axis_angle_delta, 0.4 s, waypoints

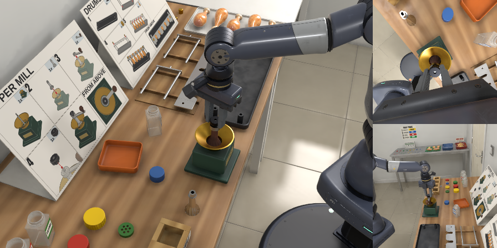R 381 -309 166, 0 0 -100, 22 -98 0, 27. Camera 975 278 976, -46 -54 -70, -76 64 0

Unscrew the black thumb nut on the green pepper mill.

position: -0.1 0.0 0.1; rotation: -0.01 0.00 1.00 51.6; gripper: 0.0
